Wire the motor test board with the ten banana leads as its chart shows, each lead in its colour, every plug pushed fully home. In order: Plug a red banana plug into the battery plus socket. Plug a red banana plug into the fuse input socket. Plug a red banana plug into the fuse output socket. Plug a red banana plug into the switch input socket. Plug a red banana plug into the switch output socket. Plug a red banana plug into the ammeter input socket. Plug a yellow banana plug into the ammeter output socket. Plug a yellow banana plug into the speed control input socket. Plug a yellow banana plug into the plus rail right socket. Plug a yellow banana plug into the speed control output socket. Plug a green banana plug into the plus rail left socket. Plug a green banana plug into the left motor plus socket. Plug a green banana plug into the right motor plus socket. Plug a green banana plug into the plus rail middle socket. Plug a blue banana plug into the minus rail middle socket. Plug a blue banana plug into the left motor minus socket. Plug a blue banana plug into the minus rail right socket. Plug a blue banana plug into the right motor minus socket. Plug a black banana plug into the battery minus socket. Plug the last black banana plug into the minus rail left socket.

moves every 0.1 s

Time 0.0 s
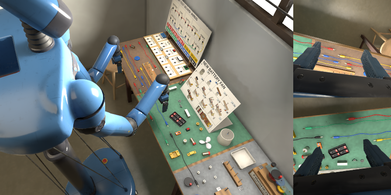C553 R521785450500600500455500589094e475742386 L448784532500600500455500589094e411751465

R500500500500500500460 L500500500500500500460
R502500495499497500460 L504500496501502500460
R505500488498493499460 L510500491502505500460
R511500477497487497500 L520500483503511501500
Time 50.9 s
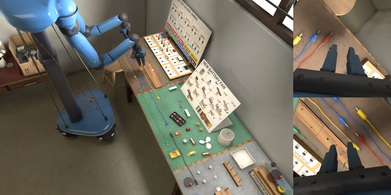C553 R492812567523596486406525522026e413775533 L457811657506596526553475581026e377774624

hold
hold
hold
hold
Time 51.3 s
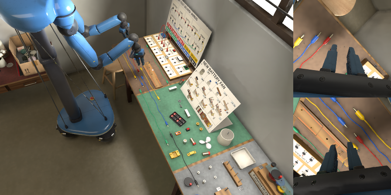C553 R491811567523596486406526522026e413775533 L456811657507596526553475581026e377774624

hold
hold
L498501499502502503500
L497504498505505507500
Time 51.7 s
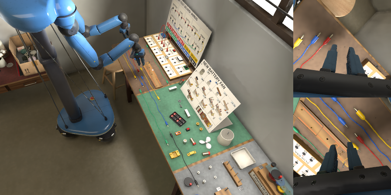C553 R491811567523596486406526522026e413775533 L456811657504596528556475579026e378774624

R499501501 L498508496508508512500
R500502502 L498511495510511516500
L497513494512513518500
R500501501500501500500 L497513494513514519500
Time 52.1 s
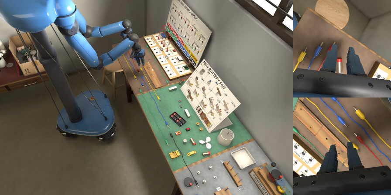C553 R491812568523596486406526522026e413774533 L455817655487589544574479564026e382773622

R499501502 L496513494513515520500
R499501502 L496513493513515520500
L497513493513514519500
L498511494512512517500
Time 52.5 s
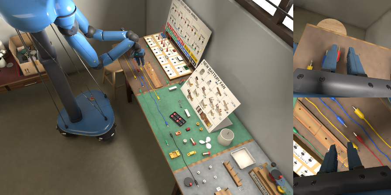C553 R491812568523596486406526523026e413774533 L454822652475572565590493543026e388770617

R500500500499500501500 L498509495509509513500
L499506497505506508500
R500500501500500500500 L500502498502503504500
L500500500
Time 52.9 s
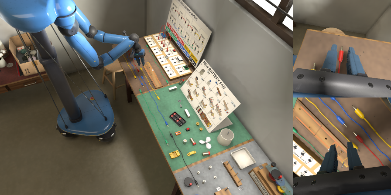C553 R491812568522596486406525523026e413774533 L453825651472564572593501536026e392769615

L499500500
hold
hold
hold
L501504501500502500492
